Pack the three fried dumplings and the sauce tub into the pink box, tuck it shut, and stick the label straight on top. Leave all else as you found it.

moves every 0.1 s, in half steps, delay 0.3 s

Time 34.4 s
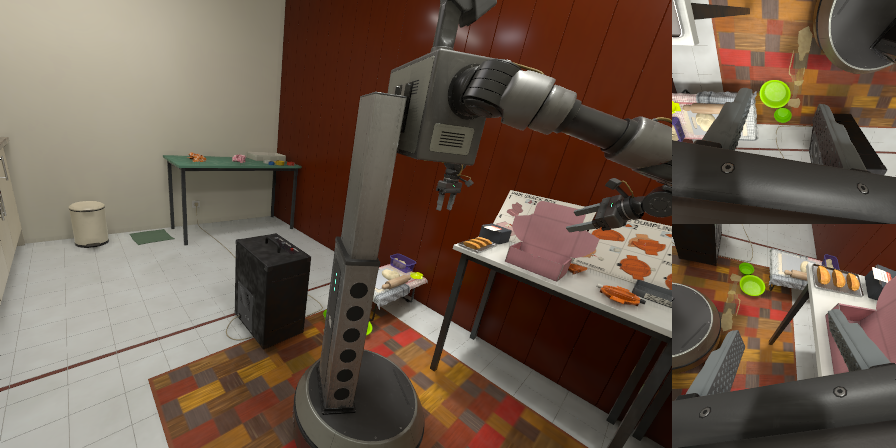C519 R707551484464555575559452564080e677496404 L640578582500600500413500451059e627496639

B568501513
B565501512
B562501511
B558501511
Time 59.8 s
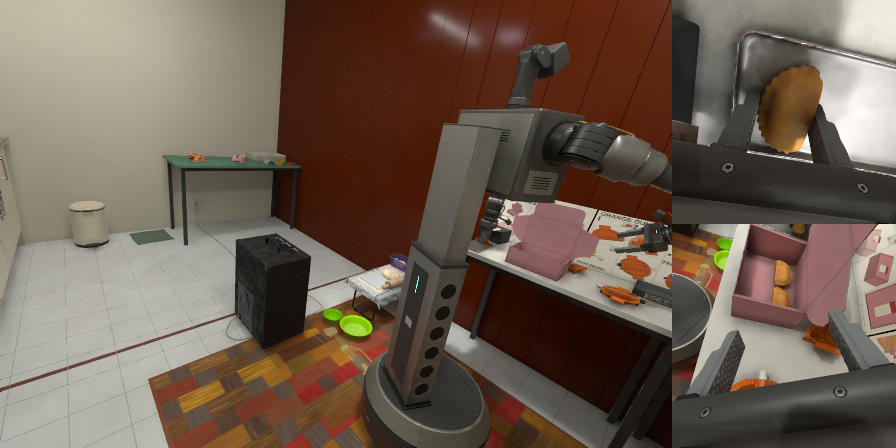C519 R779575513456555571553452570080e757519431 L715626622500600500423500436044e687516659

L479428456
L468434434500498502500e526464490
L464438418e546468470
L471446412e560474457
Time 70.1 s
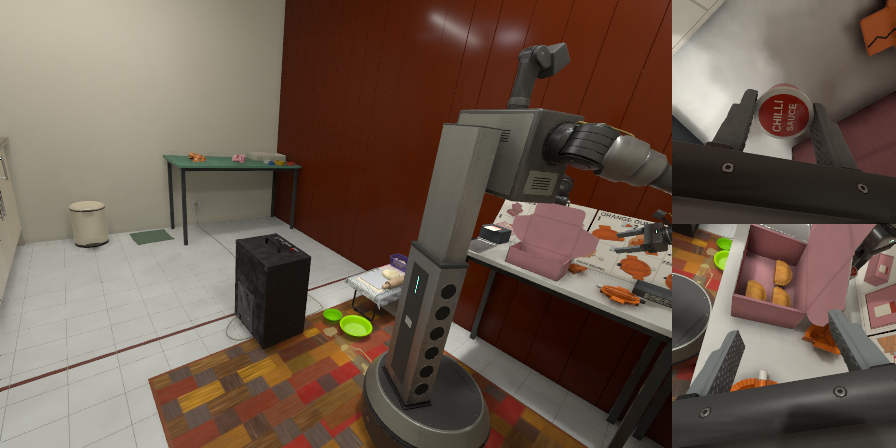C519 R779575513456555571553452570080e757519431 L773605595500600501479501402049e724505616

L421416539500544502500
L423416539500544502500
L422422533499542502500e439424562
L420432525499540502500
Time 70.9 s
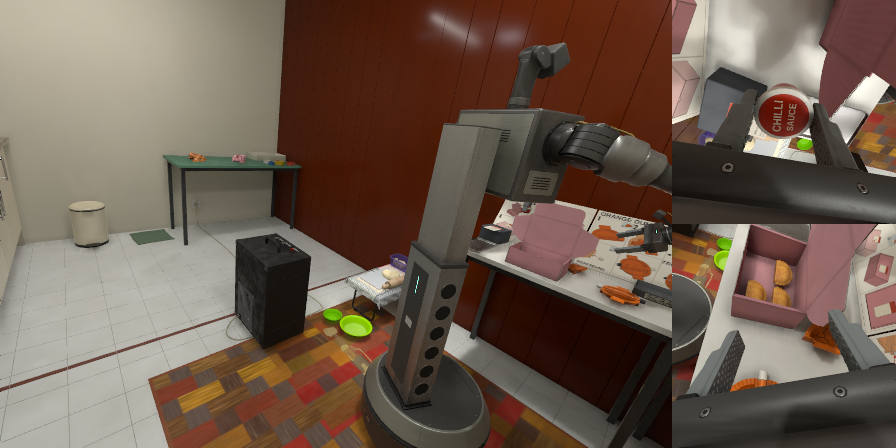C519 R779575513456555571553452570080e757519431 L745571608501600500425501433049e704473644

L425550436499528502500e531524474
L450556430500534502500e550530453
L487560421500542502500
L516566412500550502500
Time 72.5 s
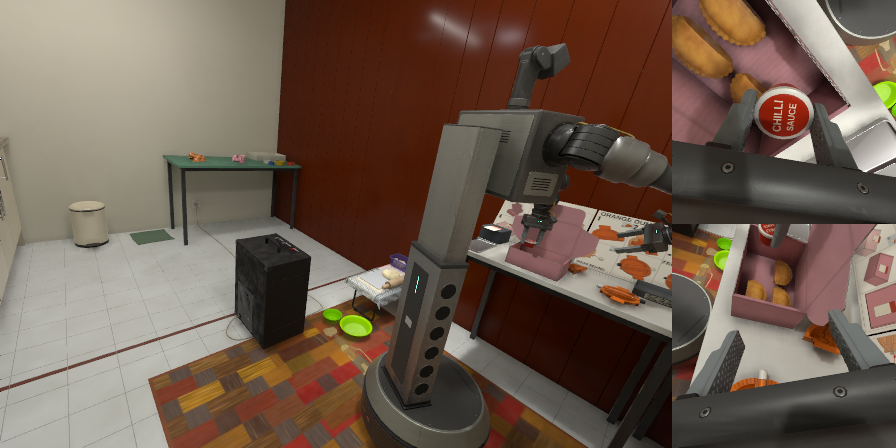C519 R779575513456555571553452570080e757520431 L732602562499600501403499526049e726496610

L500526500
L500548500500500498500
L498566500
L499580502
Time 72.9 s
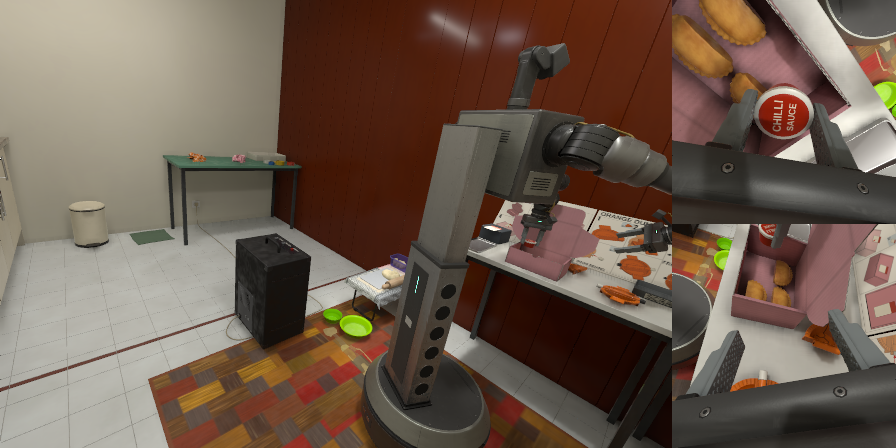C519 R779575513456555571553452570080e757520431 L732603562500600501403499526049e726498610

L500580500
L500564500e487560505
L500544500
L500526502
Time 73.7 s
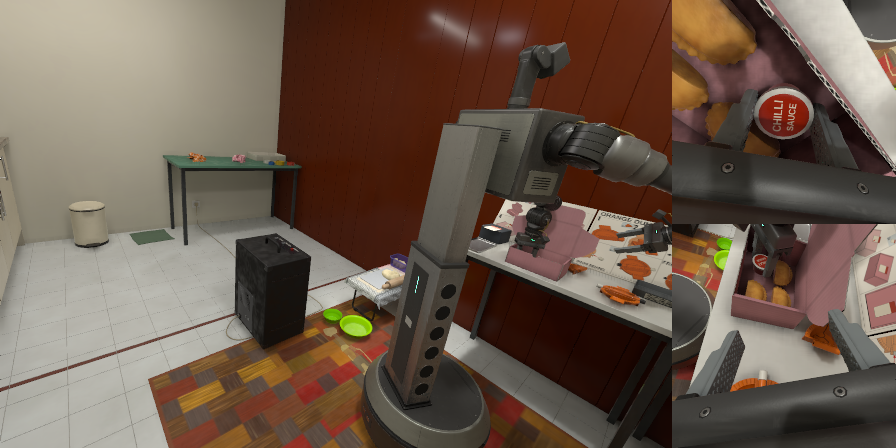C519 R778575514456555571553452570080e757519431 L732625563500600500403500526049e724517609

hold
hold
L500488500
L500472500
L500444500
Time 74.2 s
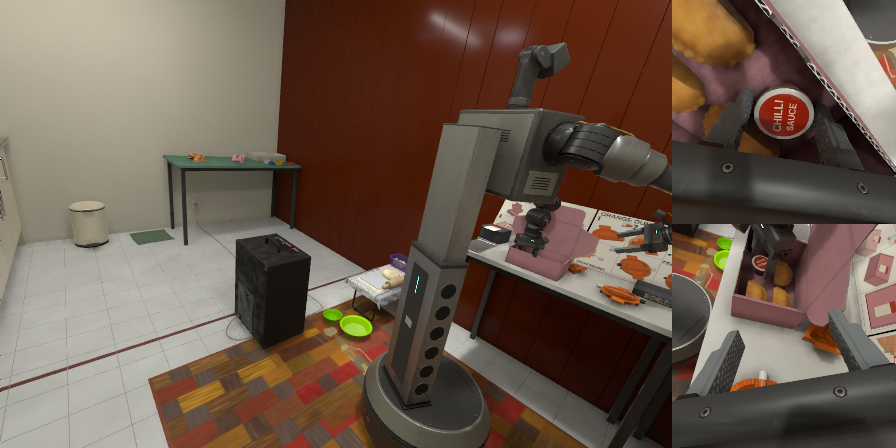C519 R778575513456555571553452570080e757519431 L732625562500600499403500526056e723517610

L498422500502498500460
L500406500502496500460
L504400501502492500460e507414511
L511396504500482500460e503412512
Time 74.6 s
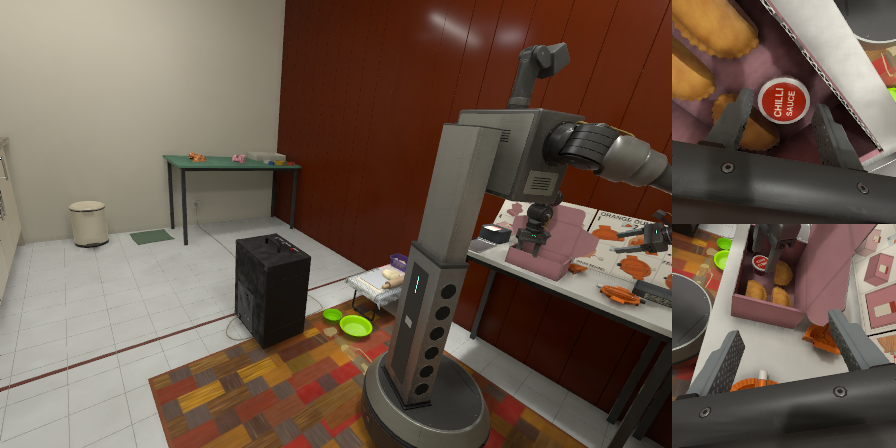C519 R779575513456555571553452570080e757519431 L732614563500600500403500525056e724510612

Re500500500 L516392508500470500461e496410517
L521392511500462502500
L523390511500458502500
L523390511500456502500
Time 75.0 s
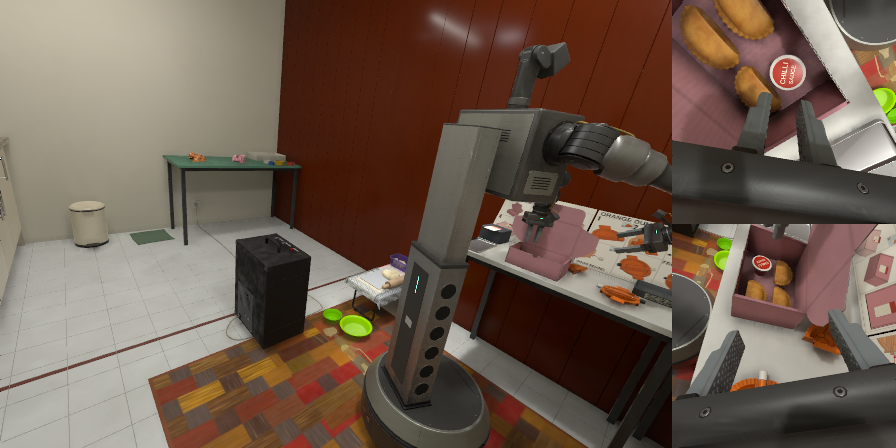C519 R779575513456555571553452570080e757519431 L733596563501600500401501517018e725497613

L525388510500456500500
L525390510500456500500e475404508
L526392512500456500500e471394499
L528402514500458500500e471410499
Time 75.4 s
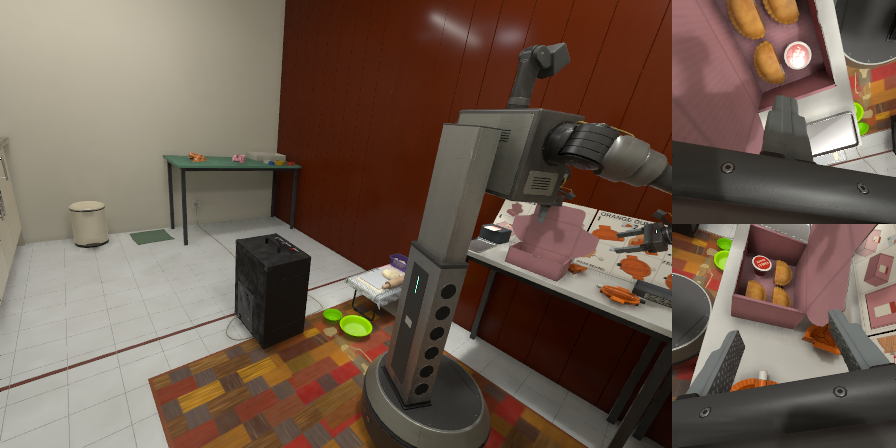C519 R779575514456555571553452570080e757519431 L738573565500600500401501487000e723481617

L535416516500458502500e473428498
L551458525499458502500e486458491
L567496531500462500500e500488490
L560518529500472500500e508510492
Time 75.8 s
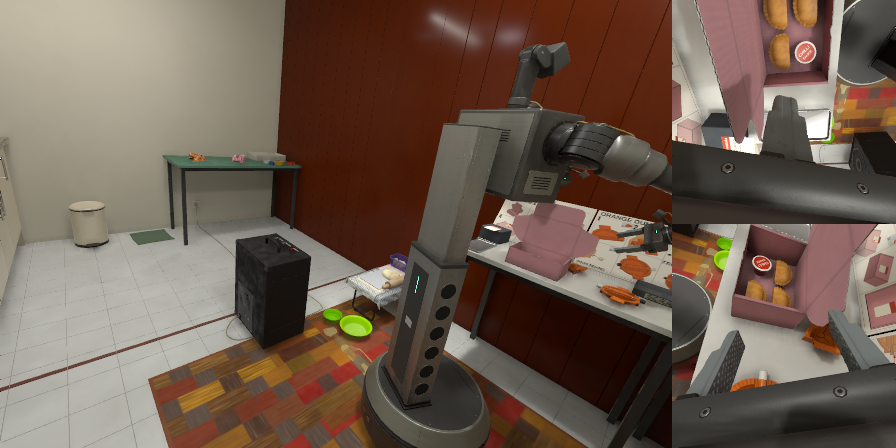C519 R778575513456555571553452570080e757519431 L744549569500600501411501454000e716459618

L542520519500482500500
L521512509500490498500
hold
hold
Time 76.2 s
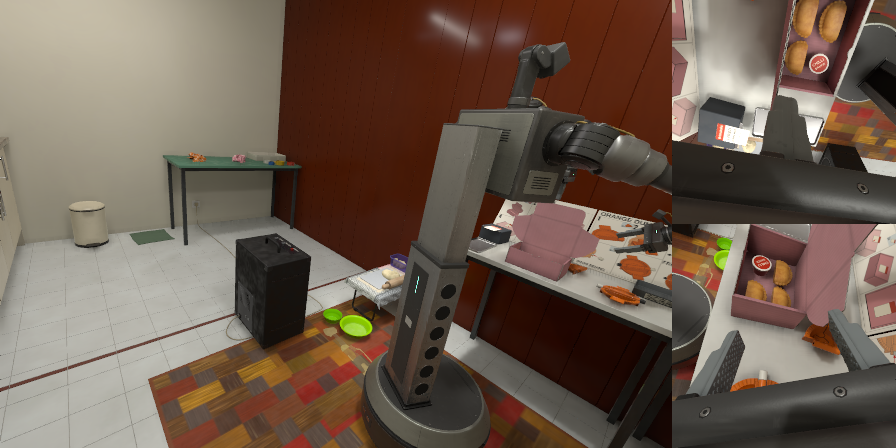C519 R779575514456555571553452570080e757519431 L756550574499600500423500436000e717459617

hold
hold
L500508500
L498514500
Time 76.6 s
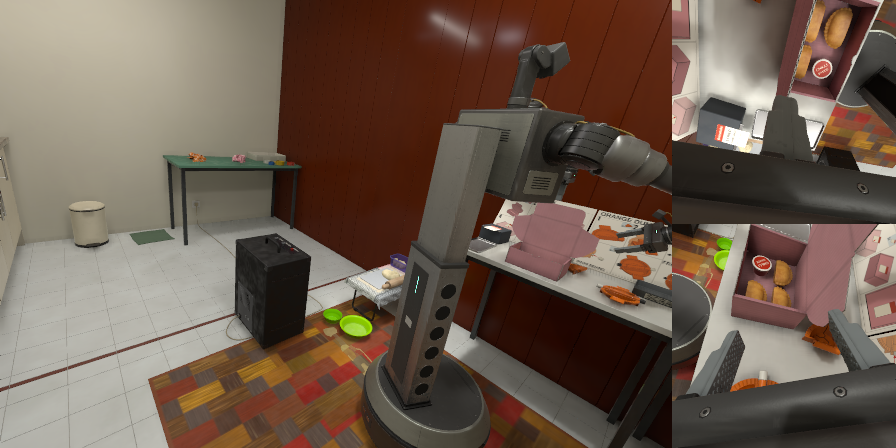C519 R778575513457555571553452570080e757519431 L756550574500600500424500435000e717459617

L496522499500500502500
L495526497
L492522494500502500500
L487516489
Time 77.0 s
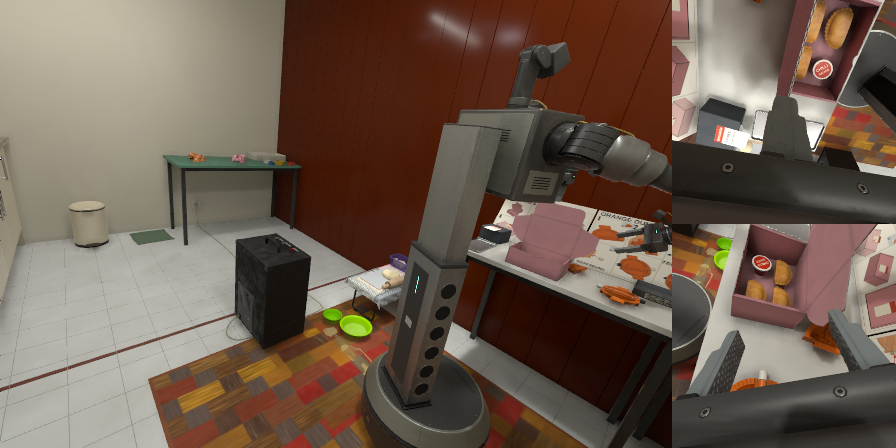C519 R779575513456555571553452570080e757519431 L756552574500600500424500435000e718461617

L479516482
L474520477
L469528474
L469538472
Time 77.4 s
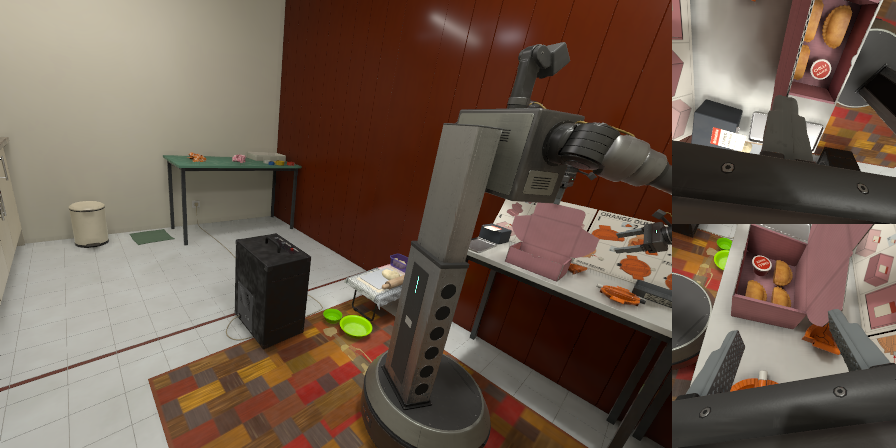C519 R778575513457555571553451570080e757519431 L754554572500600500424500436000e718462617

L469548474
L472552478
L476548479
L479548480e513526485
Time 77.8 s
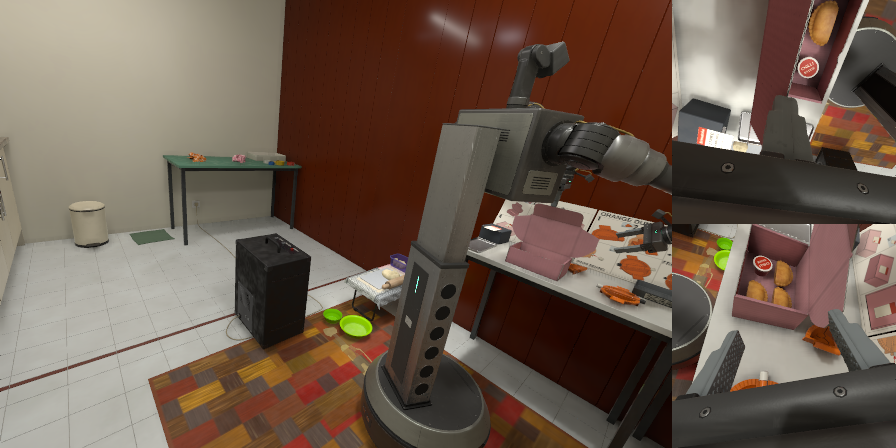C519 R778575513457555571553451570080e757519431 L747559567500600500423500436000e720465615

L485550487e511526487
L490554494
L500556500
L508556506
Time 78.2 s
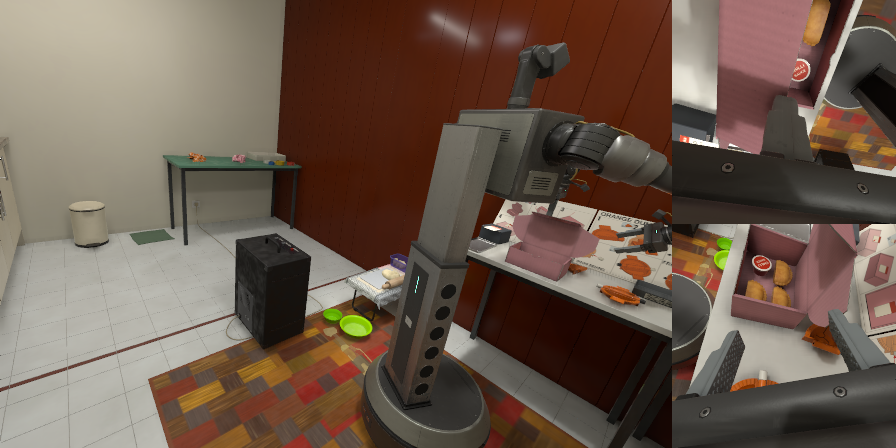C519 R778575513457555571553452570080e757520431 L743569563500600500423500436000e723471613

L513550513
L516544515
L513532513
L511520510
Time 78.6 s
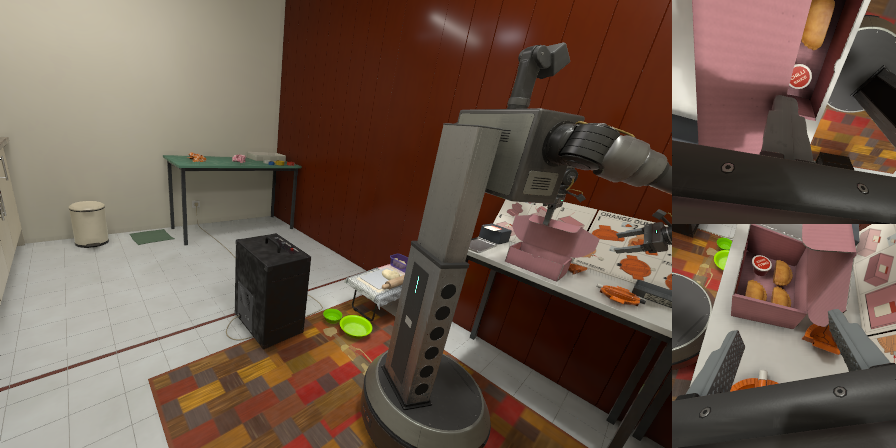C519 R779575513457555571553452570080e757519431 L744579564500600500423500436000e724479613

L505510505
hold
hold
R507506511500500498500 L495494497
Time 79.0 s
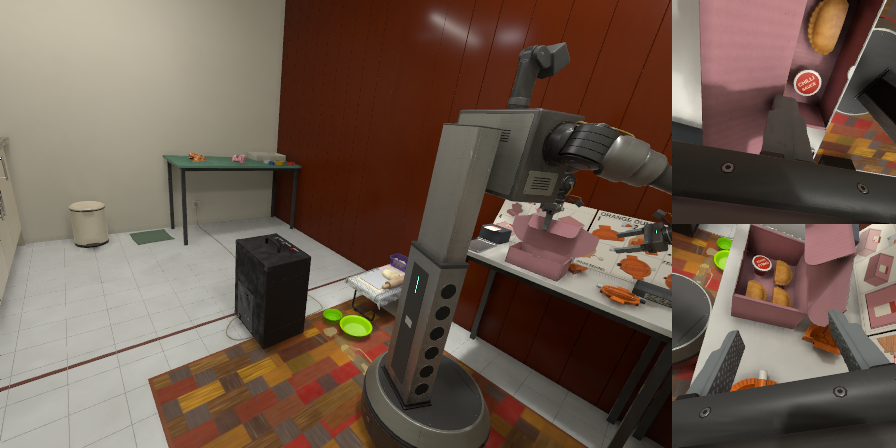C519 R779575513457555571553452570080e757519431 L746583566500600500423500436000e725483613

R514510523497500497500 L488482493
R528514547497500495500 L483460488
R539520567494500493500 L480442484e493448496
R546526582494500491500 L488428493e487436499
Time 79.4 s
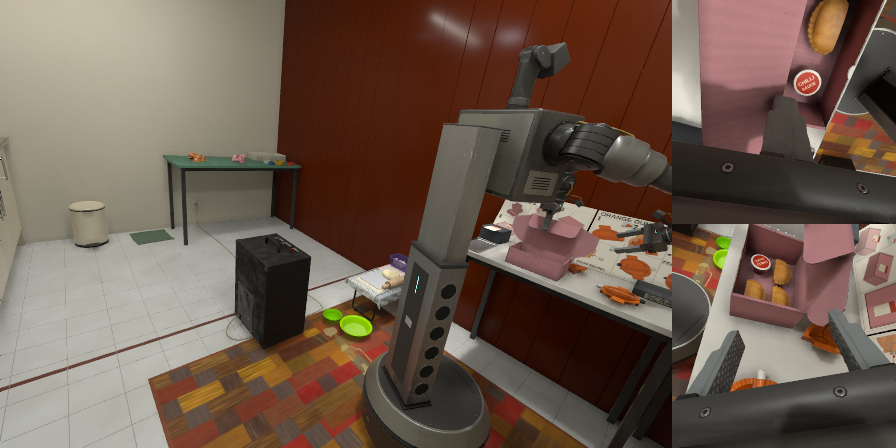C519 R780576515457556571552451570080e758519434 L745582565500600500423500436000e724482613

R551528586491500490500 L495424505
R551528584491500490500 L497432523497502497500
R547524577491500490500 L494448543491508490500
R537518559494500491500 L495478575484516475500
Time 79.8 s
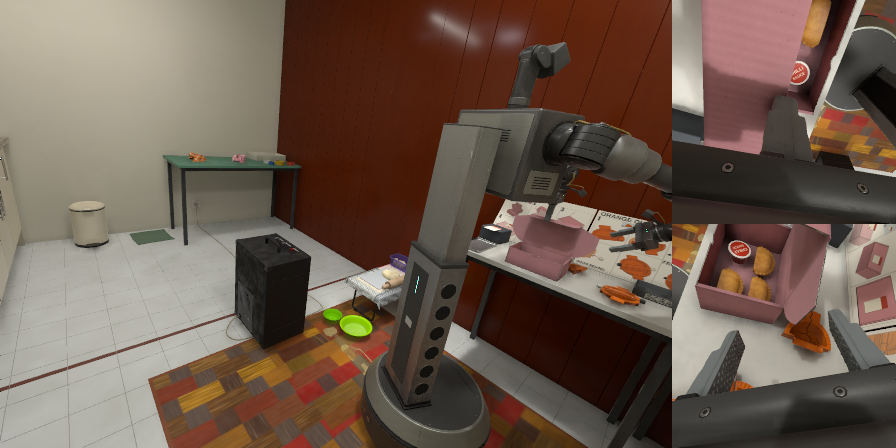C519 R788580530460561569550452572080e761516457 L743568563500600500423500436000e722471614

R524510540496500493500 L497504599477522464500
R512508518 L498516612473524457500e380546679
L498518612473526457540
R502504500 L500516611473526457540
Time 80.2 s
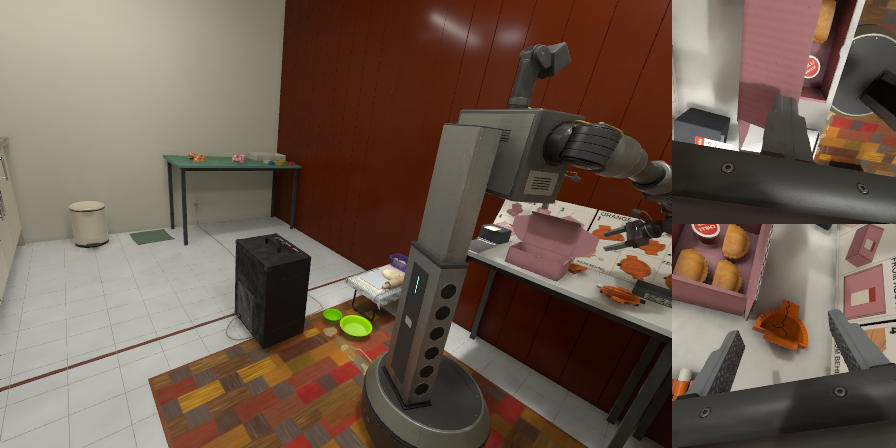C519 R795583542463565566547452574080e759513479 L742561574512599492419505442000e715467626

L499518607473526457540
L496528597473524455540
L495546581473526455540
L494570551475524457540e392578532
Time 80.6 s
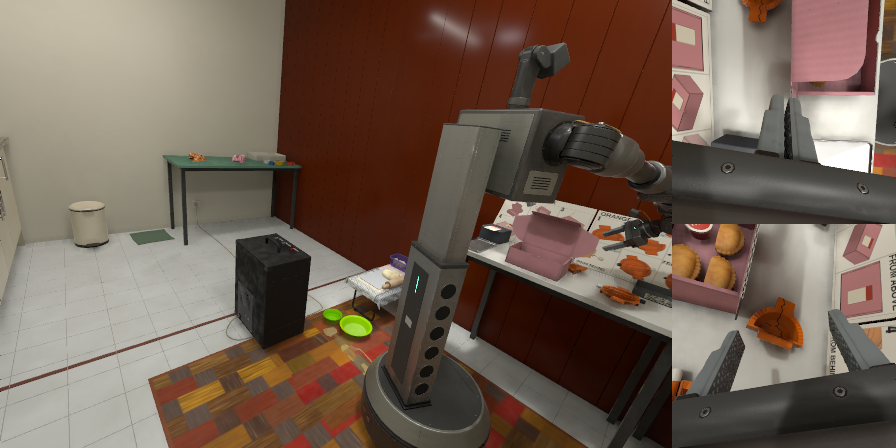C519 R796583543463566566546452574080e758514482 L742565599539586467413523456018e677484667

L493584522478522458534e441568512
L493574506482518467500
L494554501487512479500
L496526499493506489500
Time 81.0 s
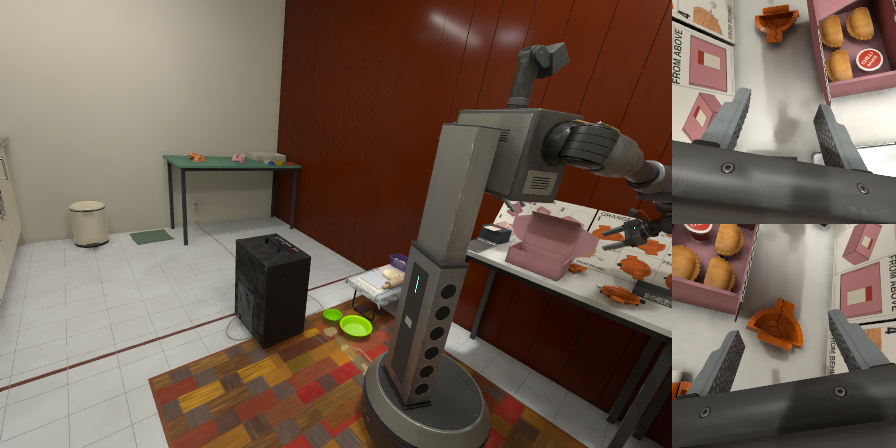C519 R796583544464566566546452574080e758514482 L740577611555564447416542465075e654501675

hold
L500502498
R500502498
hold
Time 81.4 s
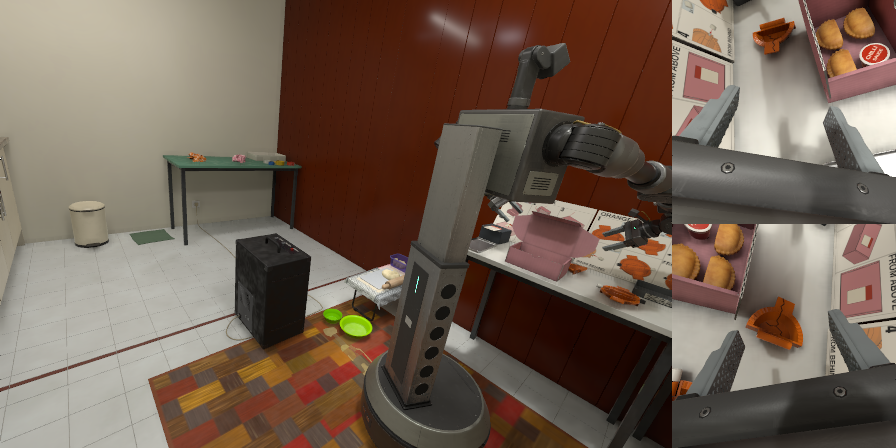C519 R796583543464566566547452574080e758514482 L739583612558555440419549467080e653506674

hold
hold
R499502504 L503502495
R496502507 L506502492498502500500
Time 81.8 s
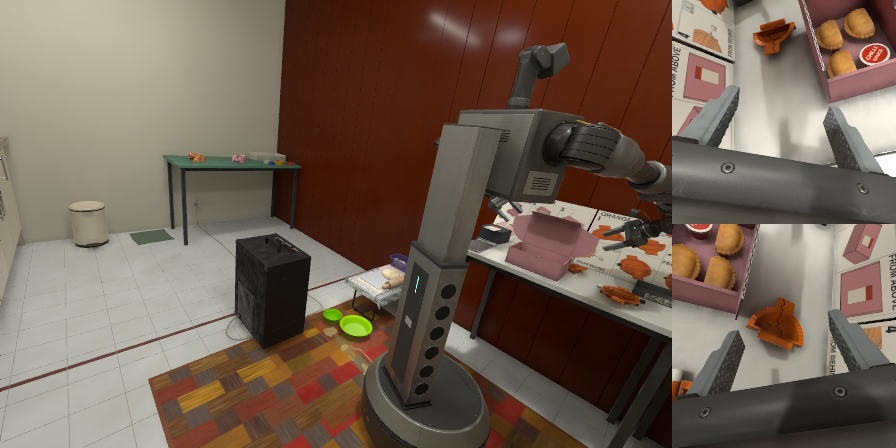C519 R796583543464566566547452574080e758514482 L739583611558555440419549467080e653507674

R493502514499500502500 L515504486497502503500
R492502516 L519504483495502503500
R487502515499500502500 L514502480
R483504506499502502500 L502502481498498500500
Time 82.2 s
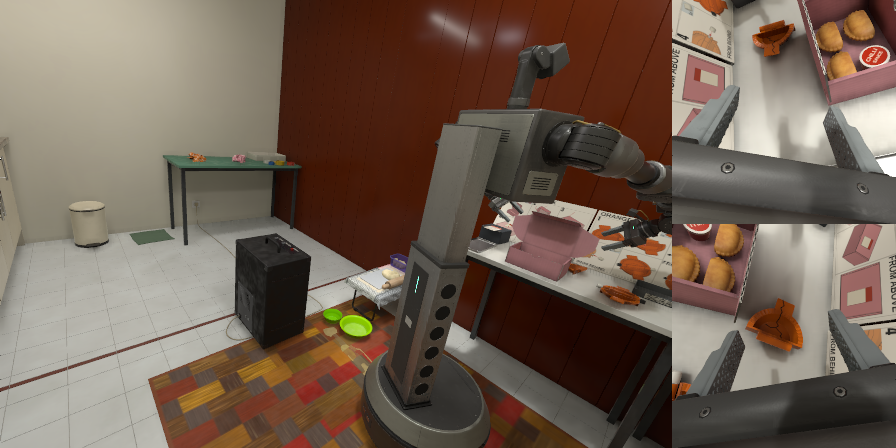C519 R795583545463566566547452574080e758514483 L740584610557555439419548467080e655507674

R477506497499508502500e511504452 L489500480500492500500
R472504486500512502500 L481500480502486500500
R469502483500514500500 L480500478502484500500
R472500484500522500500 L481500474500476500500
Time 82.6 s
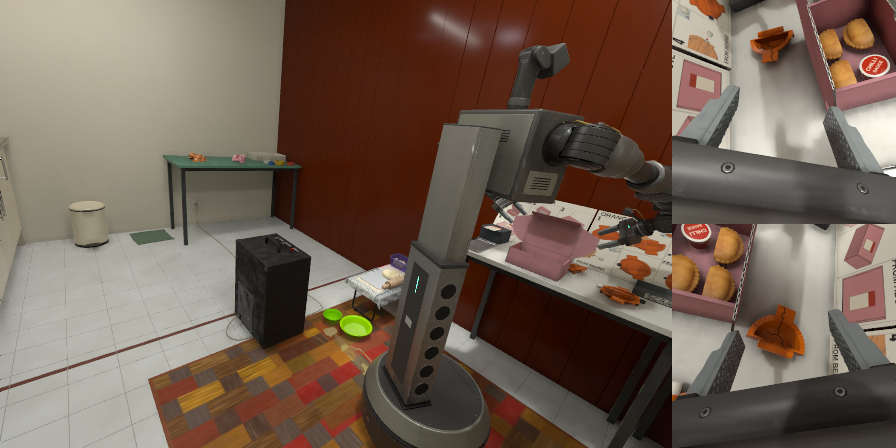C519 R793584546464566565549454574080e759514480 L741584607557555439418546465081e657508673

R471498482501532498500 L479500470498468499500
R466498486501532498500 L479500464500468498500
R459498491502526500500 L484500459500474500500
R458498504502514501500 L494500456500484500500
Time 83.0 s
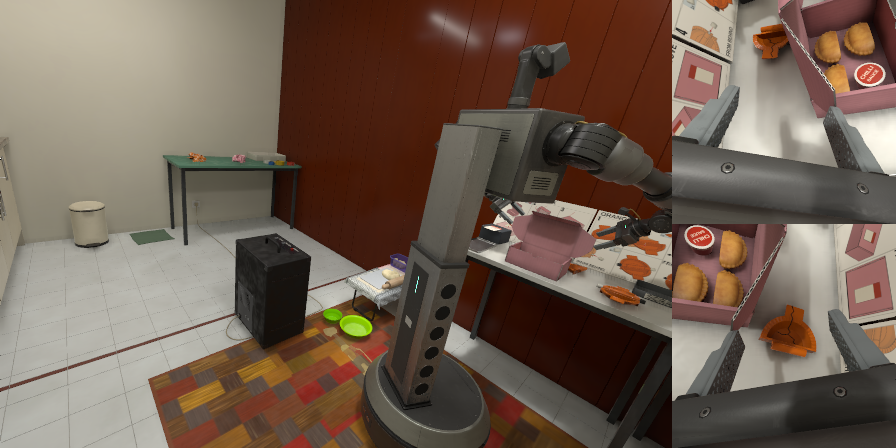C519 R787584542474567569559454566080e758526455 L737584602566555449425546453081e653510674

R458502512502506501500 L502502458
R460502522502498501500 L512502456498502500500
R461502528500492502500 L519502458498508500500e544502487
R468502530500476500500 L522502464500524498500
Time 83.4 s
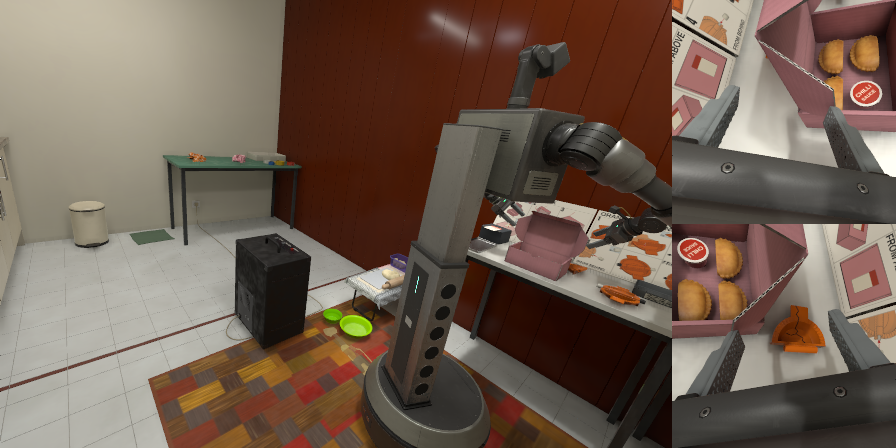C519 R779583541483567572566454559080e754534444 L735583594572556458431546444080e655514672

R474502529500460500500 L524502470500540498500
R485502522500460502500 L518502479500540500500
R490502517500470502500 L512502489498530500500
R494502508500484500500 L505502495500516500500
